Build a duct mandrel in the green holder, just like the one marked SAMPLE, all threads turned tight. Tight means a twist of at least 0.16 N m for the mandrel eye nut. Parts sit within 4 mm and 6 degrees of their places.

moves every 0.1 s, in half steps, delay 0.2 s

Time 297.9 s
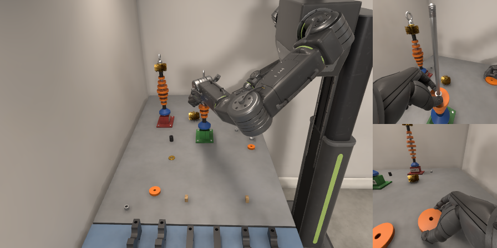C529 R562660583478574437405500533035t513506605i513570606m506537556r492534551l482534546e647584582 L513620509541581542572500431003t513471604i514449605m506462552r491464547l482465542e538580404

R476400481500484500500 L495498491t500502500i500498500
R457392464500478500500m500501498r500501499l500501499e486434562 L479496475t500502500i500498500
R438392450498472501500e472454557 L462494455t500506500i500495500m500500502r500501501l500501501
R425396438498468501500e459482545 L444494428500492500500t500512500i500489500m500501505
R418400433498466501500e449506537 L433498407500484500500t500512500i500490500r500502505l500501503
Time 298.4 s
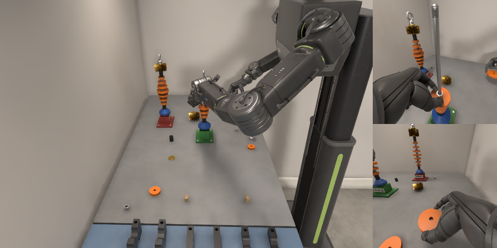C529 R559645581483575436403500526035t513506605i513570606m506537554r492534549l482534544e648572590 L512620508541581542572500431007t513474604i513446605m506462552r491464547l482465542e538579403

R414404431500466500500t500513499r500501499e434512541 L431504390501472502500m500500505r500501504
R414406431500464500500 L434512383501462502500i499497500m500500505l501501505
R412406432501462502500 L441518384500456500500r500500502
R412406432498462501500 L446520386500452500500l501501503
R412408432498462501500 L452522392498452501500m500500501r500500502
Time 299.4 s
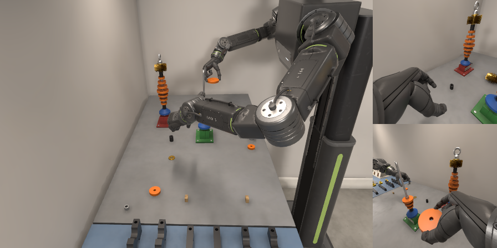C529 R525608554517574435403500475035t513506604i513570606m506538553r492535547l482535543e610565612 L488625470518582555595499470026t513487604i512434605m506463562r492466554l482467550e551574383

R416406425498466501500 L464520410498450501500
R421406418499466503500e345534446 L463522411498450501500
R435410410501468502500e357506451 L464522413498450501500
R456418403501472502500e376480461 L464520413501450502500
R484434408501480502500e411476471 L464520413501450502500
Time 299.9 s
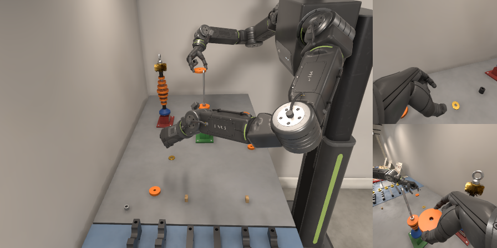C529 R509590541532574440412500453035t513506604i513570606m506538553r492535547l482535543e583574606 L480630451499582557600499504026t513487604i512434605m506463562r492466556l482467550e559576378

R507454421499486503500e446484480 L464520413501450502500
R516472446 L463522411498448501500
L463522411498448501500
L459524408498448501500e502524517
L456524408500450500500
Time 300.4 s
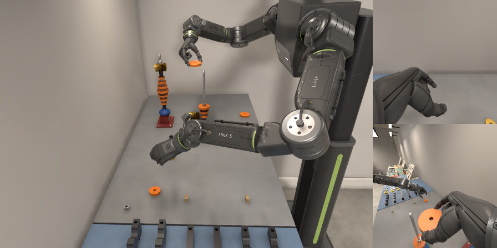C529 R505578524539574446419500441035t513506604i513570606m506538553r492535547l482535543e566571600 L471634434479582554593500537026t513487604i512434605m506463562r492466556l482467550e564581378

L454526404498450501500
L450528400498450501500
L447538404498450501500
L443546408500454500500
L445552432499462498500
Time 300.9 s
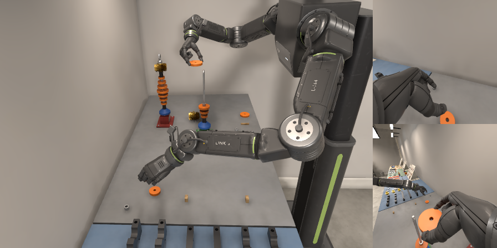C529 R505577523539574446419500441035t513506604i513570606m506538553r492535547l482535543e565571599 L461639414462582543575500567026t513487604i512434605m506463562r492466556l482467550e564585382

Rt502513500r500501499 L449554457499474498500
L467540482497484499500
L483524493
L494508501498496501500
hold
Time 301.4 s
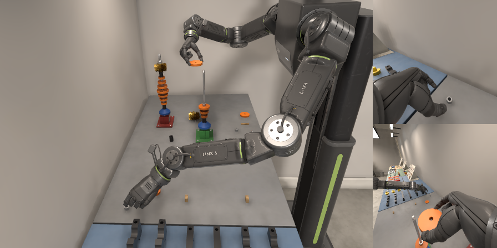C529 R505577523539574446419499441035t513506605i513570606m506538553r492536547l482535543e565571599 L450649400453582533557499582026t513487604i512434605m506463562r492466556l482467550e556590393

hold
hold
hold
Rt500513499
hold
L504498503
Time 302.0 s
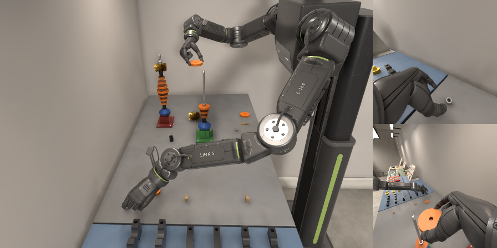C529 R505577523539574446419499441035t514506605i513570606m506538553r492536547l482535543e565571599 L449650400453582532556500583026t513487604i512434605m506463562r492466556l482467550e555591395

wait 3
R518498474 L491512509t500495500i500505500
R532500450 L482526517
R541502434 L475538521501500502500t500495500i500505500
R542506436 L477542520t500499500i500501500
R531510453 L484542516t500495499i501506499r500500499l500500499
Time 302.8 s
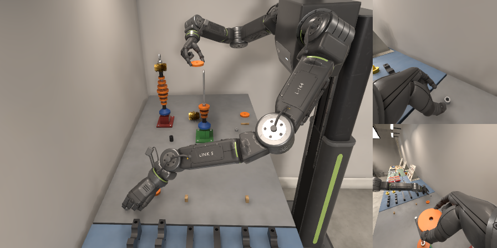C529 R507577519539574446419499441035t513506605i513570606m506538553r492536547l482535543e565571599 L448652401453582532556500583021t513484604i512438605m506463562r492466556l482467550e553591397

R521512475 L491534512500500500500t500499500i500502500r500500499l501500500
R510510490500500500500 L497522506t500498500i500502500l501500500
R505510497 Lt500494499i500506499m500500499r500500499l500500499
R504510498 Lt499500500i500499500m500500501r500500501l500500501
R502508499 Lt500501500r500500501l500500501
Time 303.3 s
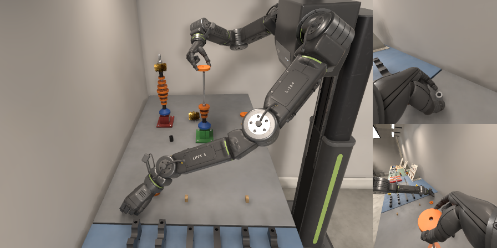C529 R512579511539574446419500441035t513506605i513570606m506538553r492536547l482535543e565574598 L444660404452582532556500583016t513481604i513442605m506463562r492466555l483467550e547592407

R503506501t499513499 Lt500503501
hold
hold
hold
hold
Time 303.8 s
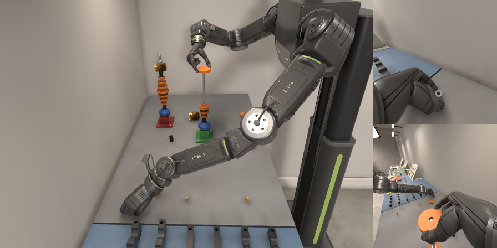C529 R512581511539574446419500441035t512506605i513570606m506538553r492536547l482535543e565574598 L444660404452582532556500583016t513480605i513441605m506463563r492466556l482467550e546592408

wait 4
R504522500 Lt500493500i500504500
R504548500
R503578501 Lt500494500i500504500
R503598501t502513499 Lt500495500i500504500
R503612501 L501498502t500495500i500504500
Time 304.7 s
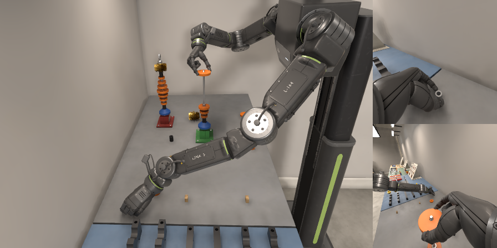C529 R513586511539574446419500441035t512506605i513570606m506538553r492536547l482535543e566575598 L444660404452582532556500583009t513475605i513444605m506463563r492466556l482467550e546592408

R504618500 Lt500495500i500504500
R504612500 Lt500497499i500502499
R502600499 Lt500494497i501506498m500500498r500500498l500500498
R502580499 Lt500492496i501508497m500500497
R503560501 Lt500492497i501508498r500500497l501500498
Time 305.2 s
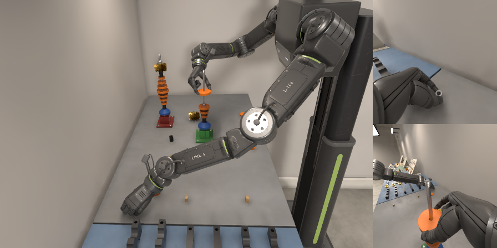C529 R513608511540574446420500441035t513506604i513570606m506538553r492536547l482535543e572583595 L444660405452582532556500583004t513471605i513447605m506463563r492466556l482467550e546592408

R504536500 Lt500497500i500503500m500500497l501500498
Lt500506502i499495502m500500502r500500502l500500502
Lt500502502i500499502
Li500501501
Lt500498501i500504500
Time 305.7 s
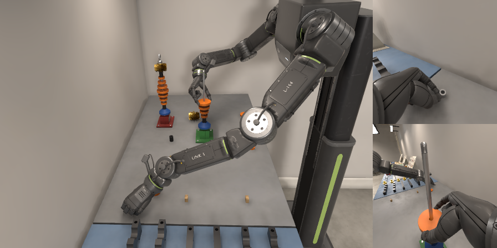C529 R513617511539574446419500441035t513506604i513570606m506538553r492536547l482535543e574587593 L444660405452582532556500583000t513467603i513451605m506463560r492466554l482467549e546592408

Lt500496500i501505500
Li501504500
Lt500498499i500502499
Lt501493498i501507497m500500499r500500499l500500499
L504494498
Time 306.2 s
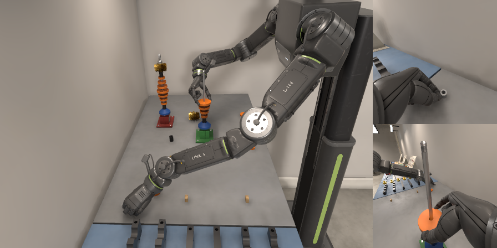C529 R513617511539574446419500441035t513506604i513570606m506538553r492536547l482535543e574587593 L444660405452582532556500583000t513465605i514455606m506463562r492466555l482467550e546592408

L512478493t500502500i500498500
Rt499513499 L520462487t500516501i499485501m500500501
L529450482t500519500i498479500r500500501l500500501
L534444479t500519500i499482500
L535448481
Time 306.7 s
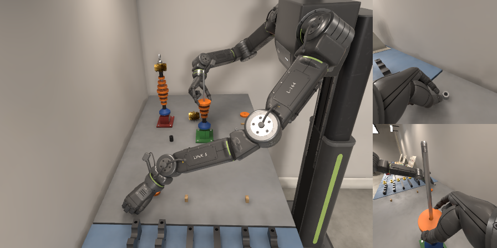C529 R513617511539574446419500441035t513506604i513570606m506538553r492536547l482535543e574587593 L446657403452582532555500583005t513472605i513448606m506463562r492466555l482467549e548592405

L530458484
hold
L509486495
hold
hold
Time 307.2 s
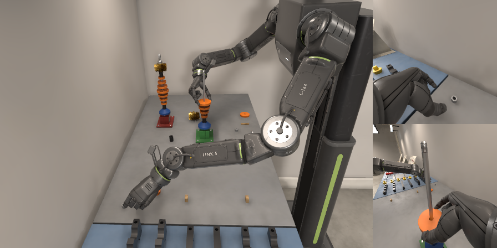C529 R513617511539574446419500441035t513506604i513570606m506538553r492536547l482535543e574587593 L451649400452582532556500583026t513487605i513434605m506463562r492466556l482467550e556591394

L503498501
hold
Rt500509500i500492499 L505494504500496500500
Rt500502500i500498500 L510482510500486500500
Rt500499500i500501500 L511474517500474500500
R501500502t500499500i500501500 L504482520500464500500
R495498512t500498500i500502500 L495498521500462500500
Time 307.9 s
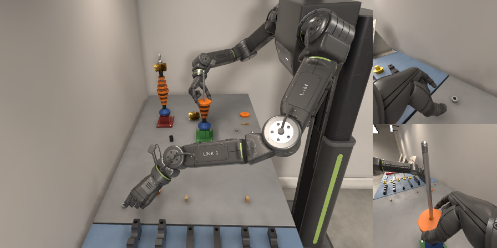C529 R513617511539574446419500441036t513506604i512570605m506538553r492536547l482535543e574587593 L451648400452582531555500584026t513487605i513434605m506463562r492466556l482467550e557592394

R481496531t500498500i500502500 L484518520500470500500
R473494556t500494500i500507500m500499502r500499501l500500501 L480528518498480501500
R480500584t500492500i500509500m500499506r500498505l500499503 L483522511
R502510604501498502500t500494500i500508500m500499507r500499504
R541524608504498503500m500500506r500498504l501498504
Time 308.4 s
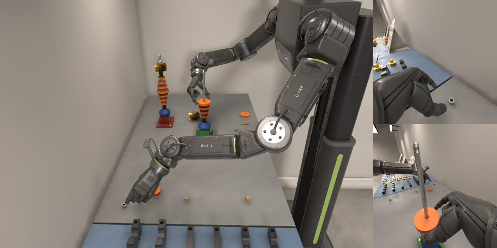C529 R510617515540574446419500441042t513502604i512575606m506537553r492536547l482535543e574586594 L450648404446582520535500594026t513487605i513434605m506463562r492466556l482467550e554595402

R575536600505496504500m500500504r500499504l500500503 L504500500500498500500
R597544590505496504500
R608548585505494504500r500501503l500500501
R610550581506494503500r500500502l501499502
R612550580506494503500
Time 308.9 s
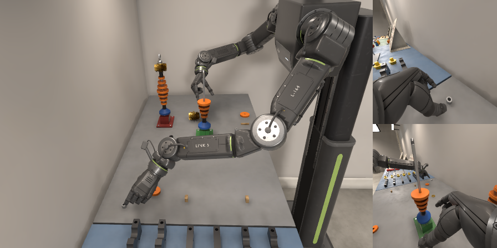C529 R518622535539576448420499440051t513496604i512583606m506536561r492533554l482534548e586580603 L449650404446582519532500595026t513487605i513434605m506463562r492466556l482467550e552595405

R612550580506494503500
R612550580506494503500
R614550579506494503500e543418529
R612554575506494503500
R609560566506494503500
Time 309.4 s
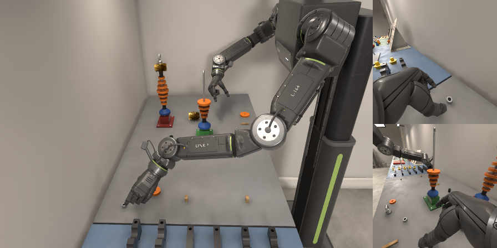C529 R537632550538579451422499437051t513496604i512583606m506536562r492533556l482533550e602567611 L449650404446582518532500595026t513487605i513434605m506463562r492466556l482467550e552595405

R601564552505494502500
R583564527
R564556508 L502498499
R539538497503498501500
hold
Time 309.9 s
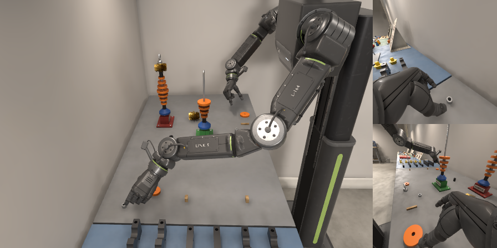C529 R560645564537581456424499435051t513496604i512583606m506536562r492533556l482533550e608557614 L449650404446582518532500595026t513487605i513434605m506463562r492466556l482467550e552595405

hold
hold
R502500499
hold
hold
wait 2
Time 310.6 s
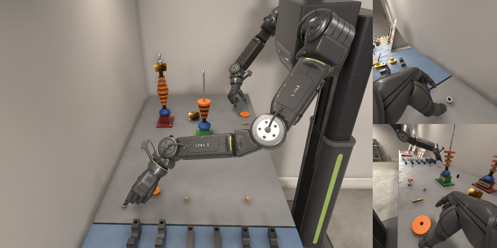C529 R565650564538582457425500434051t513496604i512583606m506536562r492533556l482533550e611560613 L449650404446582518532500595026t513487605i513434605m506463562r492466556l482467550e552595405

L501500497
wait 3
L489512504t500495500i500504500
L474526507t500493500i500505500
L467538511i500505500
L467542511t500495500i500506500
L476540511t500496500i500506500
L486534508t500496500i500506500
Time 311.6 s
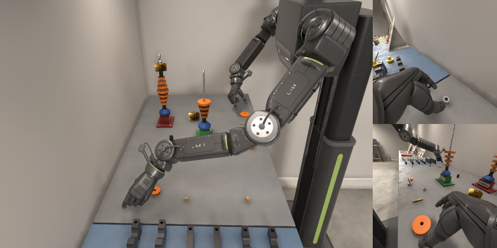C529 R565650564538582457425500434051t513496604i512583606m506536562r492533556l482533550e611560613 L445653405446582518532500595018t513481605i513438605m506463562r492466556l482467550e548594410

L495522503t500495500i500506500
Lt500495500i500506500
Lt500495500i501506500
L502500499t500495500i501506500
Lt500497499i501503499
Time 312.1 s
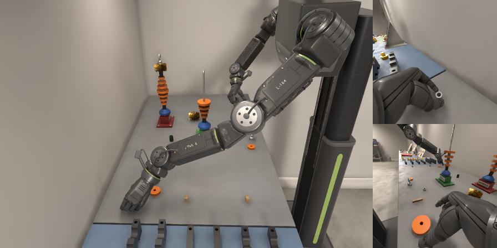C529 R565650564538582457425500434051t513496604i512583606m506536562r492533556l482533550e611560613 L442660407446582519532500595007t513475605i513447606m506463562r492466556l482467550e541591419

Lt500493497i501507497m500500499r500500499l501500499
Lt501489496i502511495m500500497r500500497l501500498
Lt501488496i502512496
Lm500500497l501500498
Li501511496m500500497r500500498l501500498
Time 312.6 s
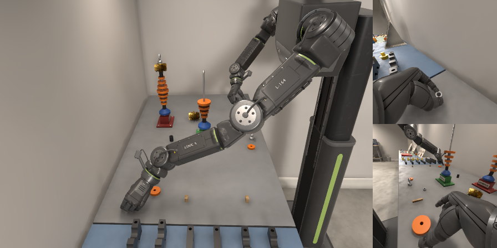C529 R565650564538582457425500434051t513496604i512583606m506536562r492533556l482533550e611560613 L442660407446582518532500595004t513473604i514450605m506463561r492466554l482467550e540590419

Lr500500498
Lt502489497m500500497r500500498l500500498
hold
Lm500500498r500500498l500500498
L504494498m500500498r500500498
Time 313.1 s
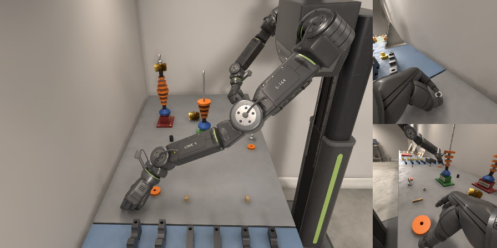C529 R565650564538582457425500434051t513496604i512583606m506536562r492533556l482533550e611560613 L442660407446582518532500595004t513473604i513450605m506463557r492466552l483467547e540590419

L504472500501502502500
L505446502501504502500e532512446
L515418515501514502500t502488496m500499498r500499499l500499499
L528400530500522500500
L545396553502532499500
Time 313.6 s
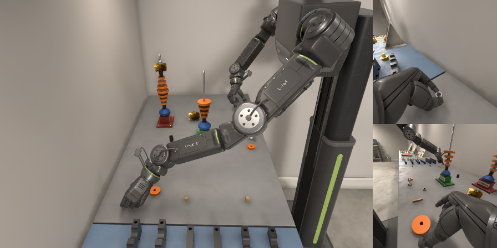C529 R564650564538582457425500434051t513496604i512583606m506536562r492533556l482533550e611560613 L442657407446582519533500594004t513473604i513450605m506463554r492467549l482467545e543592416

L559398570502538499500
L568406583502544499500r499499499l500499499e555492422
L575412591500548500500e547486428
L577418595500550500500e540480435
L580422595502552499500
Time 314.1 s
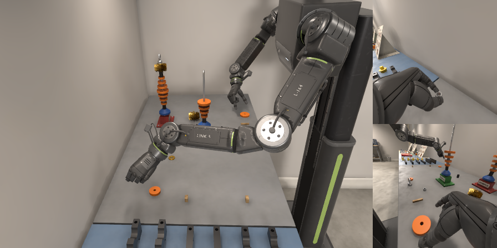C529 R565650564538582457425500434051t513496604i512583606m506536562r492533556l482533550e611560613 L450637417450582529551500586004t513472604i513450605m506462552r492465548l482466544e555594399

L579424594502552499500
L576424593502554499500
L573426592502554499500
L572426590502552499500
L572426590502552499500
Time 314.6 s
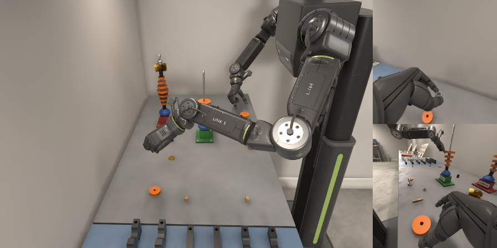C529 R565650564538582457425500434051t513496604i512583606m506536562r492533556l482533550e611560613 L465621436463582544576500564004t514472604i513450605m506462552r491465547l482465543e561589388

L572426590500552500500e487468480
L572426590500554500500
L572426590502554499500
L573424592502554499500
L572422595502552499500
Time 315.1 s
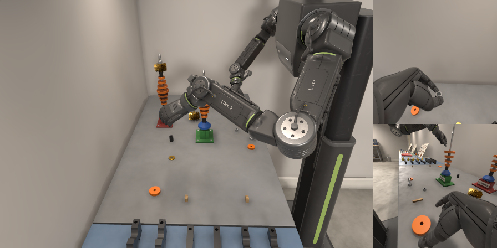C529 R565650564538582457425500434051t513496604i512583606m506536562r492533556l482533550e611560613 L479607455480582554594501534004t514472604i513450605m506462552r491465547l482465543e560584383

L574422598502552499500
L575422600502550499500
L575424603500548500500e438482541
L574426606500546500500e427464542
L570434607500542500500e419448547
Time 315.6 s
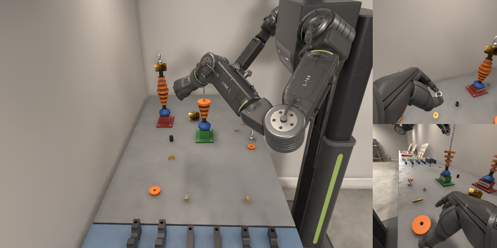C529 R565650564538582457425500434051t513496604i512583606m506536562r492533556l482533550e611560613 L494592474500582558600500500004t514472604i513450605m506462552r491465547l482465543e553581386

L565442606502538499500e419440551
L556456597502530499500e427446554
L543468583502520499500e439454552
L529480557500512500500e459468538
hold
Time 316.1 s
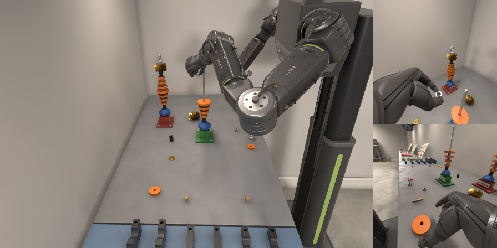C529 R565650564538582457425500434051t513496604i512583606m506536562r492533556l482533550e611560613 L507580493515582556597500475004t514472604i513450605m506462552r491465547l482465543e538572395

hold
hold
hold
hold
R509512488t500503500i500498500 L507498512
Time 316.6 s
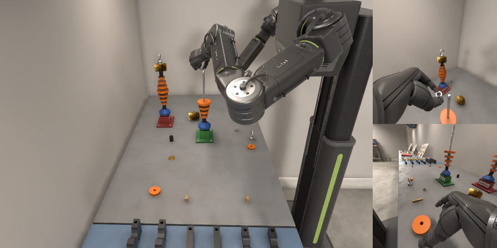C529 R565650564538582457425500434051t513496604i512583606m506536562r492533556l482533550e611560613 L511577503519582554595500468004t514472604i513450605m506462552r491465547l482465543e533568400

R518526479t500505500i500496500 L512498526e483492523
R523538471t500505500 L515502535t500489497r500499499e478484526
R521542472t500504500i500497500 L514506533e480486527
R518540479500500500500t500501500 L511510524
R514536483t500505500i500496500r500500499l500500499 L507512512
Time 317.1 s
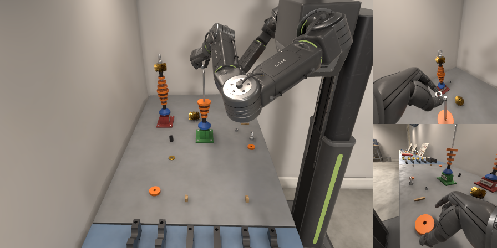C529 R566653562538582457425500434046t513500605i512579606m506536562r492533556l482533550e612563612 L512577505519582554595500468004t514472604i513450605m506462552r491465547l482465543e531567403

Rt500501500i500499500r499500500l499500500 L504512503
R505512493t500502500i500499500l500501500 L504510498
Rt500507500i500494500m500500499r500501499l500500499 L504510498
Rt500501500i501500500m500500501r500501500l501500500 L504508498
Rt500498500i500501500 L504506498
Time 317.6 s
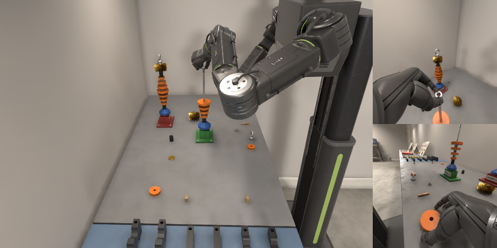C529 R569660559538582457425500434040t513504605i513576606m506536562r491533555l482533550e614569609 L513580509519582554595500468004t513473604i513450605m506462552r491464547l482465543e530567405

Rr500500501l500500501
Rt500497500
hold
hold
Rt500504500i500497500 L501528497t502489496
L502560499
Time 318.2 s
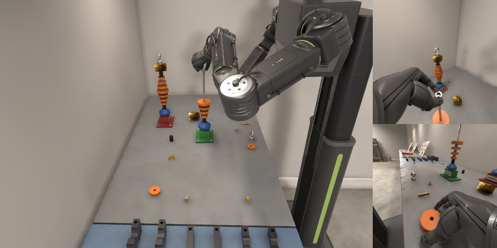C529 R569660559538582457425500434040t513503605i513575606m506536563r492534556l482533550e614570609 L513581509519582554595500468004t513473604i513450605m506462552r491464547l482465543e530568405

Rt500504500 L501598497
R502498499t500503500i500497500 L503622496e539556488
Rt500503500 L503630496
Rt500503500i500497500 L503626496
R502500499t500503500i500497500 L503606496
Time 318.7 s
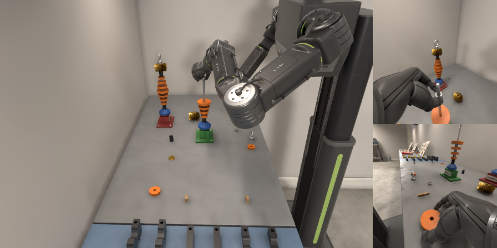C529 R569660559538582457425500434035t513507605i513572606m506536563r492534556l482533550e614570609 L513591510519582554595500468004t513473604i513450605m506462552r491464547l482465543e534575404

Rt500504500i500497500 L503580496500500500500
Rt500504500i500496500 L503548496
Rt500501500i500499500 L503524496
Rt500505499i500495499m500500499r500500499l500500499
Rt500510499i501490499m500500497r500500497l501500498
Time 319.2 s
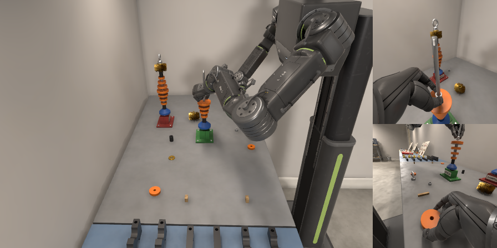C529 R569660559538582457425500434029t513511605i513569606m506536563r492534556l482533550e614570609 L513614509519582554595500467004t513473604i513450605m506462552r491464547l482465543e541583403

Rt500512499i501489499
Rt500514498i501487498m500500497l501500498
Rm500500497r500500498l500500498
Rr500500498
Rm500500497r500500498l500500498
hold
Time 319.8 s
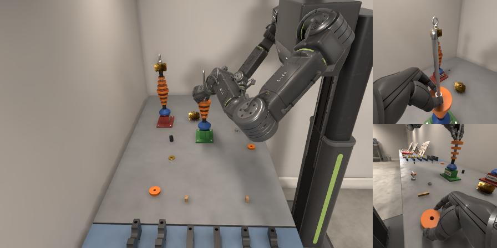C529 R569660559538582457425500434027t513512604i512567605m506537558r492534552l482533547e614570609 L513615509519582554595500468004t513473604i513450605m506462552r491464547l482465543e541584403

R501498497m500500497r500500498l501501498
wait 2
R501474497m500501499r500501498l500500498 Lt501494499i501506499
R498446496500502500500 Lt500499500i500501500
R485414493 L503498496t500501500i500499500
R470394487500502500500 L499498489t500502500i500499500
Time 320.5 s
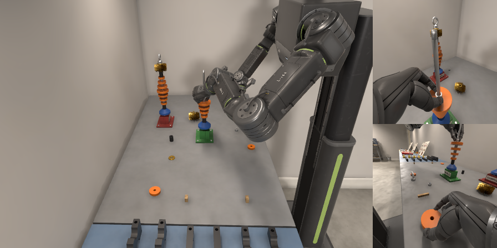C529 R569658559538582457425500434027t512512604i512567605m506537554r492534549l482534544e614569609 L513615509519582554595500468005t513473604i513450606m506462552r491464547l482465543e541584403

R446384477m500500499r499501499l500501500 L492496468t500502500i500498500
R428384469499502498500 L481494444t500503500i500497500
R413388461499504498500 L468496413t500508500i500491500m500501504r500501503l500500502e516458430
R406392458 L458500391500498500500t500513500i500486500m500500504l500501503e525448416
R402396458498504501500 L451510377500494500500t500517500i500482500m499500505r500501506l500501505e532444412
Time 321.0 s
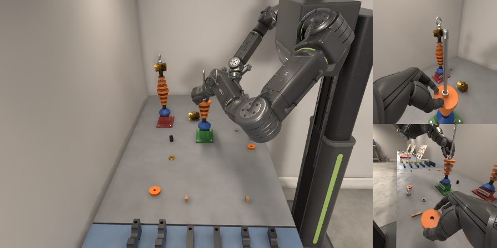C529 R559638556537582457424500435027t512512604i512567605m506537553r491535547l482535543e607552615 L511615504519582554595500468010t513477604i513446606m506462552r491464547l482465543e542582400

R400398459498504501500 L444520373500492500500t500518500i500482500m499500505
R398400460 L442530372500490500500t500512500
R397400458500504500500 L438536374500490500500m500501504r500500502l500500501
R396400459500506500500 L438540374500488500500l500500501
R397400458 L435540374500488500500
